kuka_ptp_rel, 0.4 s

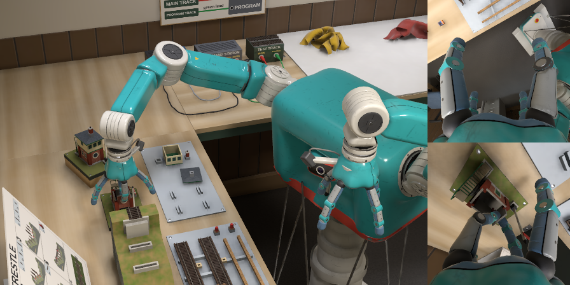R joints 109 55 -99 74 113 -81 -33, 579 -261 868, 0 0 -100, 34 94 0, 0, tips 0 -5 123, 76 0 122, 0 6 123, -75 0 121. L joints 156 75 -120 86 -45 105 -56, 412 325 1132, 0 0 -100, 0 -100 0, 126, tips 0 73 123, 73 0 123, 0 -73 123, -73 0 123. Torso joints 278. Base. Camera 1197 927 1919, -51 -66 -56, -80 60 1

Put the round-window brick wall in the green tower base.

R: PTP_REL {A1 -1.24, A2 -0.17, A3 -0.03, A4 0.34, A5 -0.72, A6 1.19, A7 0.22}
R: SET_index({index_x -0.9, index_y 0.0, index_z -0.1})
R: SET_middle({middle_x 0.0, middle_y 0.3, middle_z 1.0})
